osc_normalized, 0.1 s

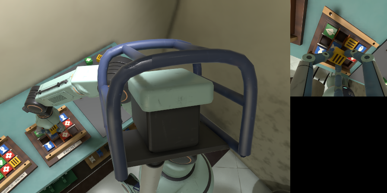R 399 316 98, 1 -1 -100, 5 -100 1, 35, tips 0 -25 145, 23 12 145, -22 12 146. Base. Camera -106 386 1132, 32 -41 -85, -64 -76 12

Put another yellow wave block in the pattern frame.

[0.002, 0.087, -0.039, 0.000, 0.000, -0.003, 0.72, 0.000, 0.000, 0.000, 0.000, 0.000, 0.000, 0.000, 0.000, 0.000, 0.000, 0.000, 0.000]
